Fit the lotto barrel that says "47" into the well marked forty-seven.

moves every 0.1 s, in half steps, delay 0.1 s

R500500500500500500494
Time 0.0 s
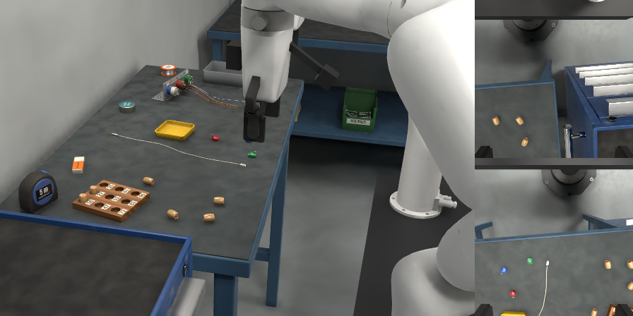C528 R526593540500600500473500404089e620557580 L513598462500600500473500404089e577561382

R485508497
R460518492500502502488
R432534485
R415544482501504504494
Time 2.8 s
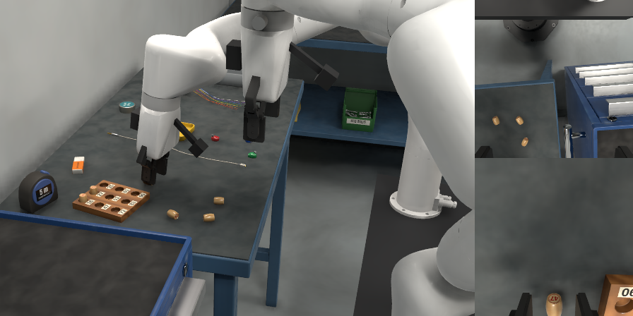C528 R461655525488599505461500408036e572576545 L513598462500600500473500404089e577561382

R500524500
hold
hold
hold
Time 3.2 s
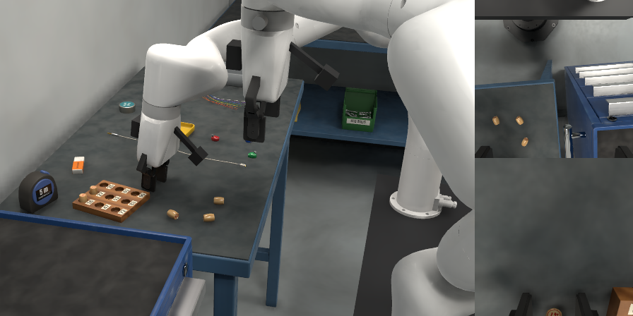C528 R461658525487599505461500408036e571576544 L513598462500600500473500404089e577561382

hold
R500500500500500500476
hold
hold
hold
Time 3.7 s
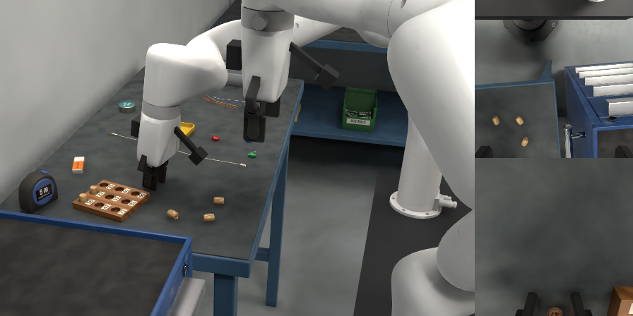C528 R461658525487599505461500408019e571576544 L513598462500600500473500404089e577561382

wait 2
R500500500500500500496
R498484498498502498500
R495466495493506497500
R489450488487512496500
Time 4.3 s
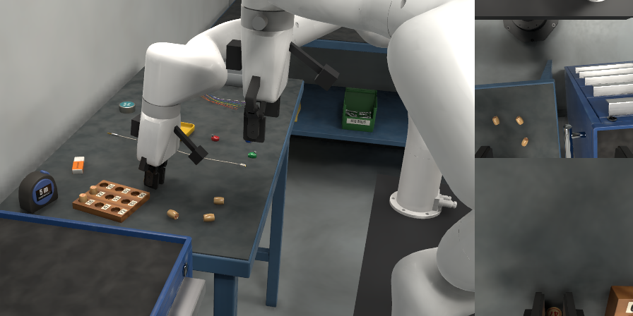C528 R461656524488599504459499409015e571576545 L513598462500600500473500404089e577561382

R486452482482518493500
R483462477476524490500
R479468478473526489500
R479472478471528487500
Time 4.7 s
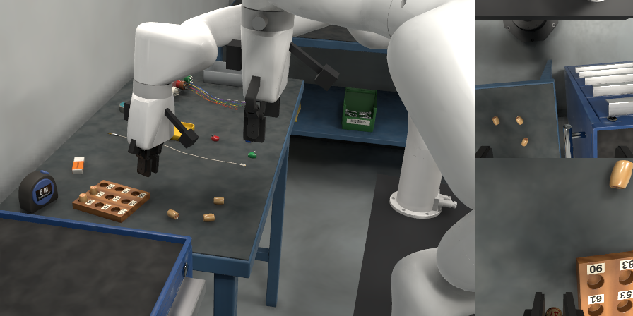C528 R458648521492599493448490415015e568578546 L513598462500600500473500404089e577561382

R479478476471528487500
R481484475471528489500
R480484479471526489500
R479486478469526490500
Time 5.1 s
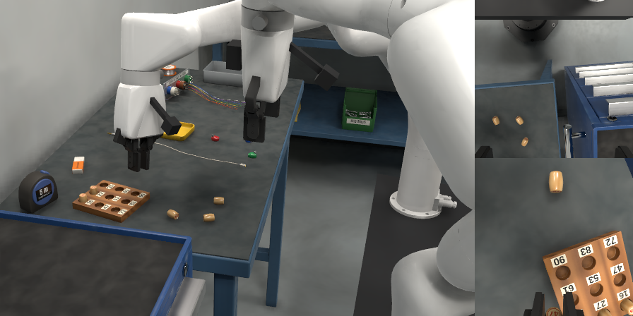C528 R454644517497597476432480429015e562583549 L513598462500600500473500404089e577561382

R479488478469528490500
R479492478471528489500
R479490478471528489500
R480494479471528489500
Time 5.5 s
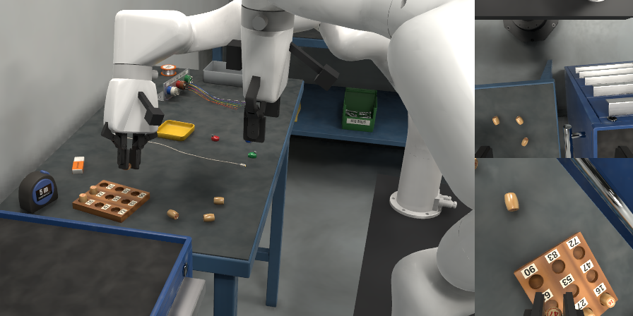C528 R450641512497591459419474447015e558587553 L513598462500600500473500404089e577561382

R480496481471528489500
R480494479472528491500
R482498481471526489500
R482500479469528490500e501498504
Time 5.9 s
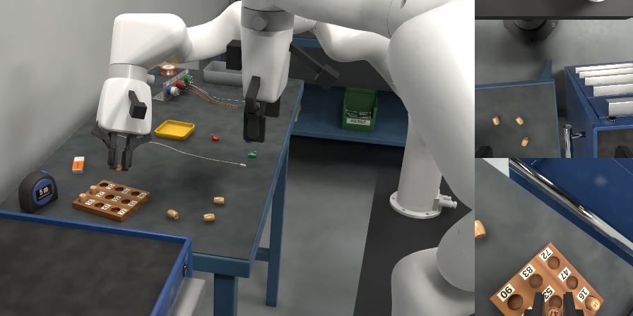C528 R446640507494581441408472471015e556588556 L513598462500600500473500404089e577561382

R480498481472528491500
R482500481472528491500
R482500481472528491500
R483502485471528489500
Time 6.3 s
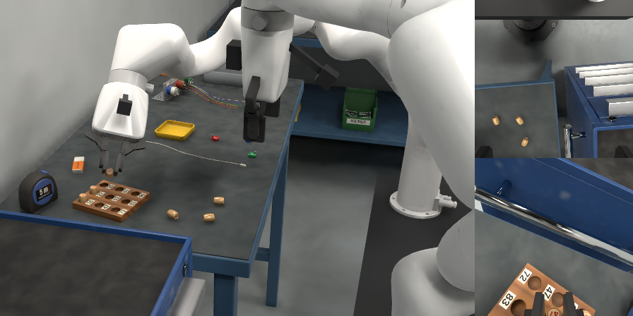C528 R443640504487569428403475494015e556587556 L513598462500600500473500404089e577561382

R484502483471528489500
R484502483472526491500
R485504485472528491500
R485508487471528489500
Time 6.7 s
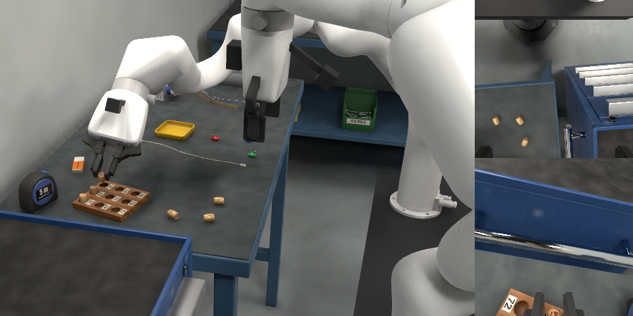C528 R439641501478555420403483516015e557586557 L513598462500600500473500404089e577561382

R487508486471528489500
R488508488474526491500
R490512492476524490500
R493514495480520492500
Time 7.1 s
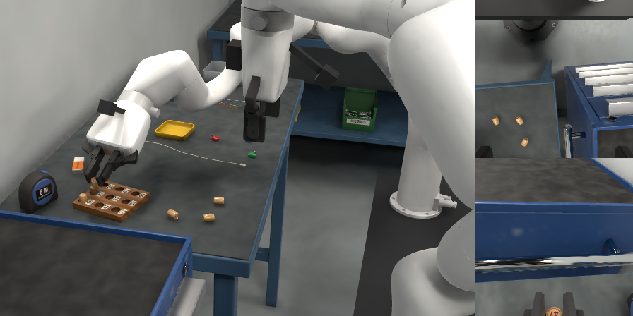C528 R437642498467543416406495534015e558585558 L513598462500600500473500404089e577561382

R495512497485516495500
R498504498491510498500
hold
R500500500
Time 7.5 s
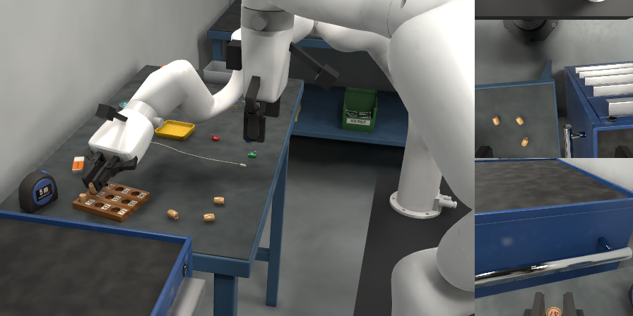C528 R437644498461537416409500542015e558585559 L513598462500600500473500404089e577561382

hold
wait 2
R502512502
R505524503
R505534505
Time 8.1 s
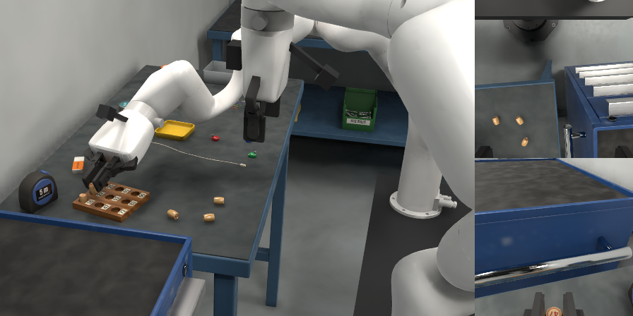C528 R437646498461538416409500542015e558585559 L513598462500600500473500404089e577561382

R505532505
R503524506
R503520506
R501518506
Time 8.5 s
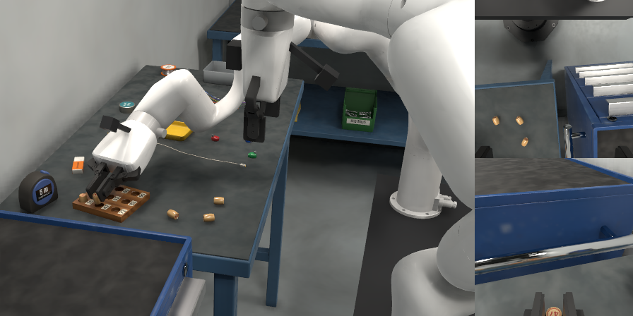C528 R438651499461538416409500542015e557586559 L513598462500600500473500404089e577561382

R501516504
R500512502
R502508500
hold
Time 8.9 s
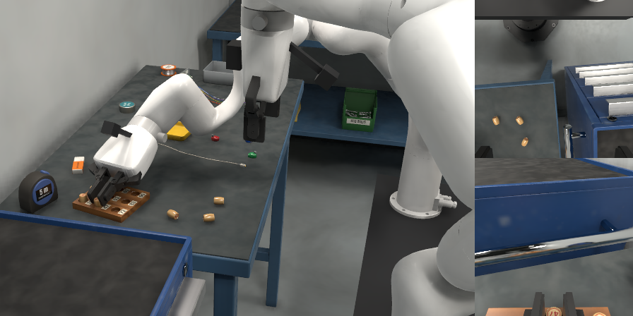C528 R438654500461538416409500542015e556587559 L513598462500600500473500404089e577561382

R500502500
hold
hold
R500502500500500500513
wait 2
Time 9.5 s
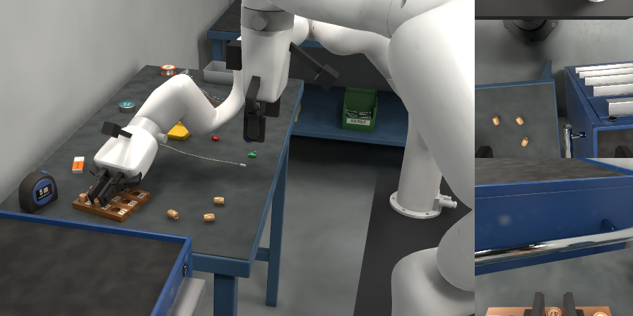C528 R438654500461537416409500542018e556587560 L513598462500600500473500404089e577561382

hold
R500492502
R500478502
R503456506
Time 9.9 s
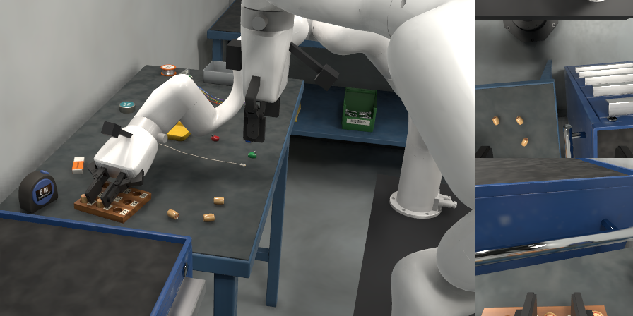C528 R438653500461538416409500542028e557586560 L513598462500600500473500404089e577561382

R505436513
R511430526e529464504
R516432542
R523442546500500500522
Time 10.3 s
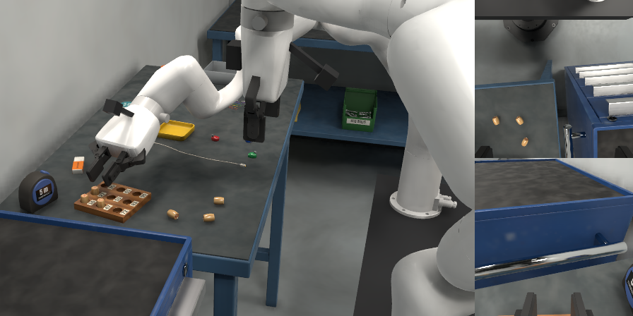C528 R439642504461537416409500542028e560582560 L513598462500600500473500404089e577561382

R521456545
R515474534
R507490515
hold
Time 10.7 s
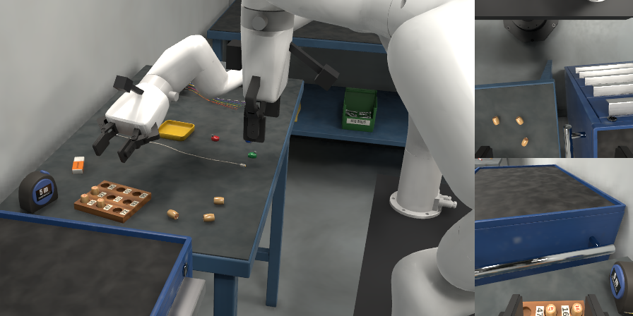C528 R443634511461537416409500542050e566575563 L513598462500600500473500404089e577561382

hold
hold
R500500500
hold
